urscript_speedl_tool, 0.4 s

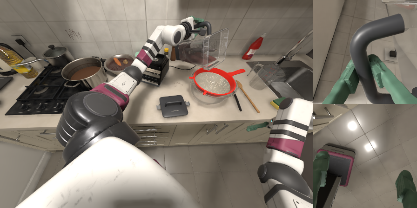R 503 493 157, 0 100 0, 73 0 -68, 100. L 221 201 624, 74 3 67, 28 89 -35, 10. Camera 582, 0 82 57, 100 0 0

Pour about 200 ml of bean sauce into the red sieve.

speedl(in_tool([0.000, 0.000, 0.000, 0.00, 0.00, 0.00]), a=5) # right
rq_move(0) # right
speedl(in_tool([0.027, 0.030, 0.003, 0.01, -0.06, 0.25]), a=5) # left
rq_move(252) # left
